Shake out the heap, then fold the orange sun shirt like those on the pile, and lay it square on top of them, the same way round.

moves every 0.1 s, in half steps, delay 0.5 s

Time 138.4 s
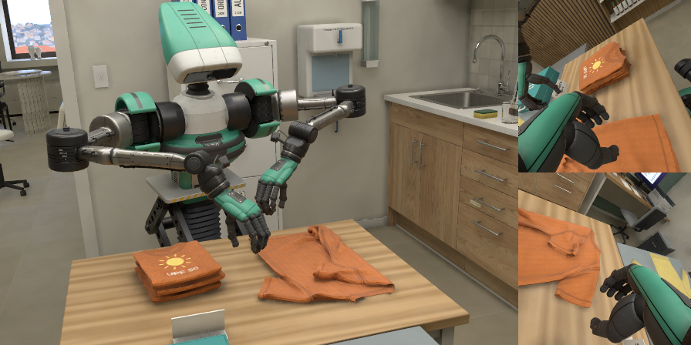C516 R487626539500600500594500466043t515517624i521576625m504576625r487577622l472579609e381571564 L503625600501600500580499560043t515482625i521424625m504424625r487423621l472422609e570568682

R513528492 L475530517500512500500
R510524492 L479528515500510500500
R507520493 L482524512500510500500
R508514495 L487516508
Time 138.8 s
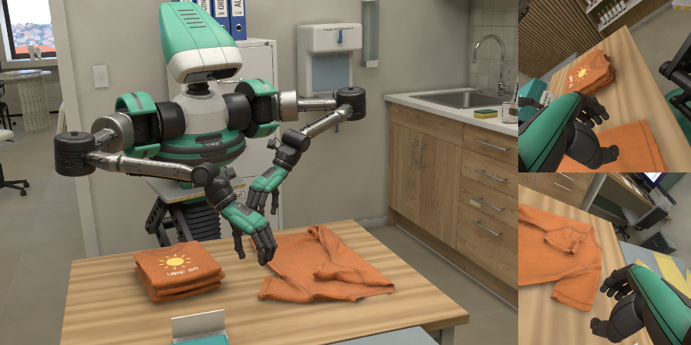C516 R491633537500600500594500466043t515517624i521576625m504576625r487577622l472579609e387574562 L495632606500600500587500549043t515482625i521424625m504424625r487423621l472422609e569571679

R504508498 L492510505500504500500
hold
R500500500
hold
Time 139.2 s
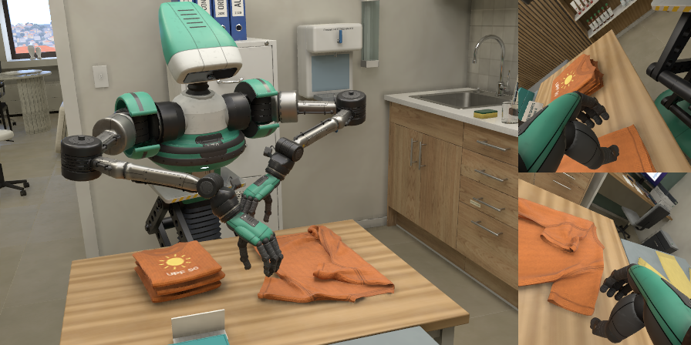C516 R494639535500600500594500466043t515517624i521576625m504576625r487577622l472579609e390576562 L491638609501600500591499542043t515482625i521424625m504424625r487423621l472422609e569573676

hold
R500502500 L499502502
R499506502 L499506502
R499512502498500499500 L497512501500502500500
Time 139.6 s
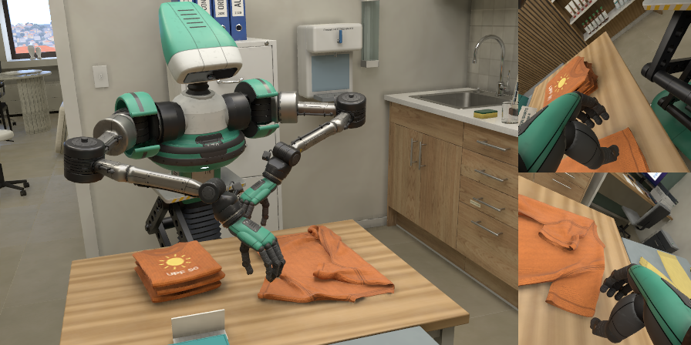C516 R494640534500600500594500466043t515517624i521576625m504576625r488577622l472579609e391577562 L489640610501600500592499539043t515482625i521424625m504424625r487423621l472422609e568574675

R498516503499500497500 L498516499
R498520503499500494500 L497520498501502498500
R498524503 L497524498
R498526503498500496500 L496526500501502498500
R498526503498500496500e497506501 L497526501501502498500e497504486
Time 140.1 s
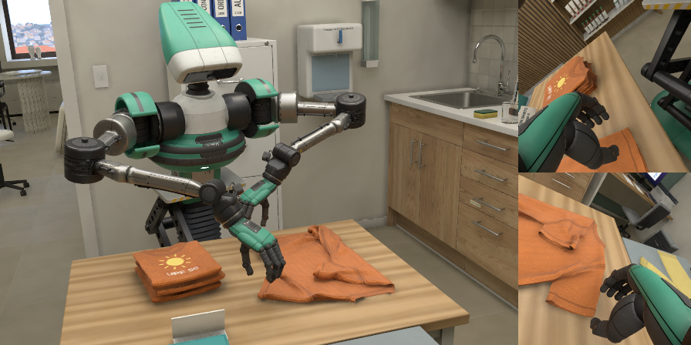C516 R494642535500600500594500466043t515517624i521576625m504576625r487577622l472579609e391577562 L489642610501600500592499539043t515482625i521424625m504424625r487423621l472422609e568574675

R498526503499500494500e494506501 L497526501499502497500
R498524503499500494500 L498524499499502497500
R498522503498500496500 L496522500
R498520503498500496500 L497518501
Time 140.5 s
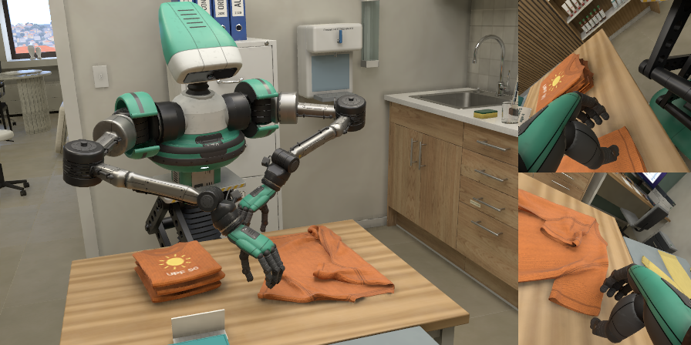C516 R494646535503600499594497466043t515517624i521576625m504576625r487577622l472579609e390579562 L488646609502600501593498538043t515482625i521424625m504424625r487423621l472422609e568577673

R499516502 L497514501501502498500
R500510500 L498508499
L500504500
hold
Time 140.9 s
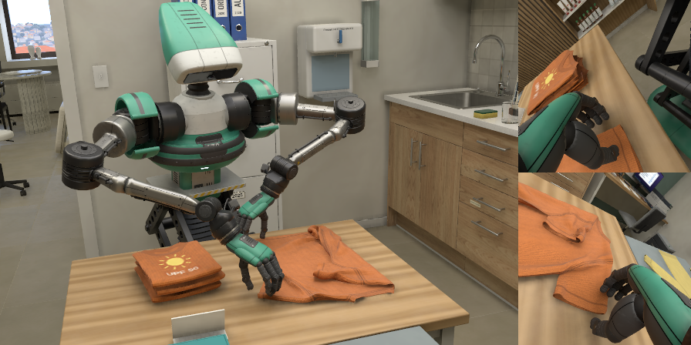C516 R494651536507600498594493466043t515517624i521576625m504576625r487577622l472579609e389581562 L488652609503600502593497536043t515482625i521424625m504424625r487423621l472422609e567578670

hold
Rt500504500i500496500m500495500r500495500l500494500 L502504501t500494500i500504501m500504501r500505500l500506500
L503504502
R503502499i500496500m500495500r500495500l500494500 L506504502t500494500i500504500m500505500l500506500
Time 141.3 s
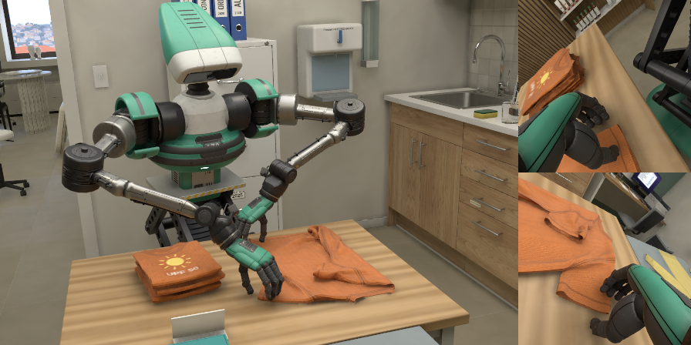C516 R494653536508600497594492466044t515517624i521576625m504576625r488577622l472579609e389582563 L488653609504600502593496536043t515482625i521424625m504424625r487423621l472422609e567578669

R506502499t500504500i500496500m500495500r500495500l500494500 L508504503t500495500i500507500m500506500r500505500l500506500
R507502497i500496500m500495500r500495500l500495500 L508504503t500495500m500506500l500505500
R506502499t500504500i500496500m500495500r500495500l500495500 L508504503t500495500m500505500r500504500l500505500
R504502498t500504500i500496500m500495500r500495500l501495500 L508506503t500495500i500507500m500506500r500504500l500505500
R504502498t500504500i500496500m500495500r500495500l501495500 L508506503t500495500i500508500m500506500r500504500l500505500
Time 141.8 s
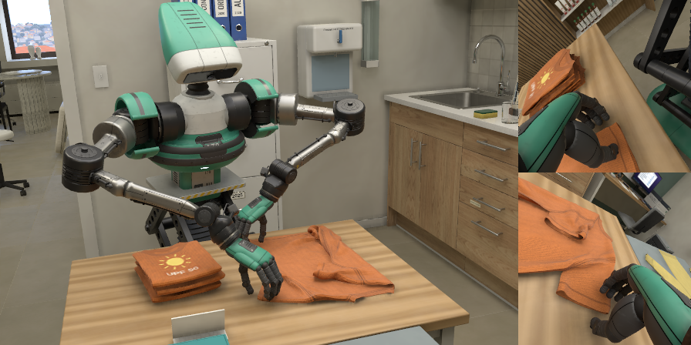C516 R494653536507600497594492466038t515519624i521573625m504572625r488573622l472574609e389582563 L488653609503600501593496536037t515478625i521425626m504427626r487427621l472427609e567578670

R504502498t500505500i500496500m500495500r500495500l500495500 L509506504t500495500i500509499m500505500r500504500l501505500
R506502499t500505500i500496500m500495500r500495500l500496500 L509506504t500495500i500510499m500506500r500504500l501505500
Rt500505500i500496500m500495500r500495500l500496500 L509506504t500495500i500509499m500506500r500504500l500505500
R504502498t500505500i500496500m500495500r500495500l500495500 L508504503t500495500m500506500r500504500l500505500
